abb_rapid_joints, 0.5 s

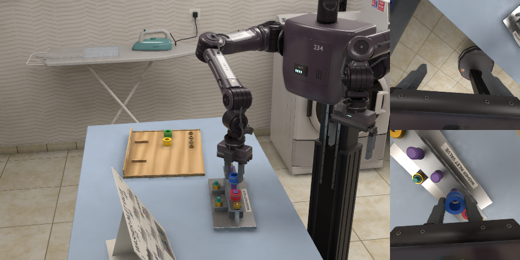R joints 93 11 -112 82 -69 6 147, 494 -18 986, 0 0 -100, -26 97 0, 37. L joints -12 129 15 119 -69 33 135, 400 347 1196, 0 0 -100, 0 -100 0, 110. Torso joints 858. Base. Camera 1603 1032 1861, -60 -68 -42, -74 67 -2
T_ROB_R: MoveAbsJ [93.3,10.7,-111.7,81.8,-69.2,6.1,146.7], vmax, fine, tool0;
T_ROB_R: g_MoveTo 37.0;
T_ROB_L: MoveAbsJ [-11.5,129.1,15.4,119.5,-69.2,32.8,135.1], vmax, fine, tool0;
T_ROB_L: g_MoveTo 110.0;
Set_torso [857.7];
Set_base [0.0,0.0,0.0];

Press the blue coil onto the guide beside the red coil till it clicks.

T_ROB_R: MoveAbsJ [90.0,9.9,-113.1,79.4,-66.9,4.0,145.4], vmax, fine, tool0;
T_ROB_R: g_MoveTo 27.1;
T_ROB_L: MoveAbsJ [-11.5,129.1,15.4,119.5,-69.2,32.8,135.2], vmax, fine, tool0;
Set_base [-0.1,0.1,0.0];
